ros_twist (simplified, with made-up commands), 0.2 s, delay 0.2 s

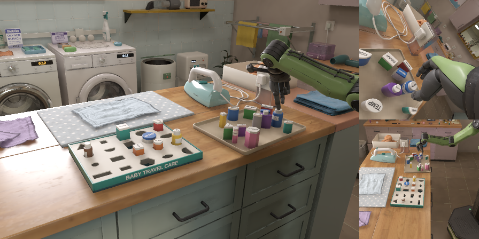R 455 -523 93, -21 -7 -97, 28 -96 1, 44, tips 15 17 124, 23 76 126, 6 76 125, -10 41 66. Base. Camera 98 532 467, 56 -73 -39, -79 -61 2

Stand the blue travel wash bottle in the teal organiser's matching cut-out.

twist: {linear: {x: -0.005, y: 0.004, z: -0.066}, angular: {x: 0.04, y: -0.03, z: -0.01}}
gripper: {position: 0.044}
thumb: {thumb_x: 0.000, thumb_y: 0.000, thumb_z: 0.000}
index: {index_x: 0.000, index_y: 0.000, index_z: 0.000}
middle: {middle_x: 0.000, middle_y: 0.000, middle_z: 0.000}
ring: {ring_x: 0.000, ring_y: 0.000, ring_z: 0.000}
cmd_vel: {linear: {x: 0.000, y: 0.000}, angular: {z: 0.00}}
